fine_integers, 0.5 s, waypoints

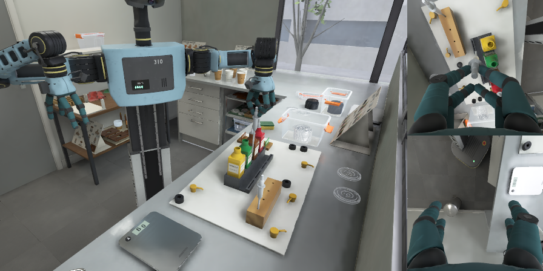R 279 -300 364, 0 0 -100, 83 56 0, 112, tips 19 -66 131, 19 66 131, -19 66 131, -19 -66 131. L 407 333 336, 2 0 -100, -94 -34 -2, 8, tips 19 12 130, 19 -13 131, -19 -7 128, -19 5 128. Base. Camera 1114 -191 667, -82 35 -45, 39 92 0
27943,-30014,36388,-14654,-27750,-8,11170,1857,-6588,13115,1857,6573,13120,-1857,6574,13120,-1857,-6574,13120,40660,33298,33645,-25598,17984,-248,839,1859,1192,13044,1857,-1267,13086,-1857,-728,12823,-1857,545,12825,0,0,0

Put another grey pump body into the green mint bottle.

27935,-30020,36390,-14660,-27763,4,11170,1857,-6583,13116,1857,6567,13123,-1857,6567,13123,-1857,-6567,13123,32466,35658,35708,-23819,20391,6,0,1859,479,12742,1857,-86,12618,-1857,-271,12651,-1857,66,12597,16,-14,-2
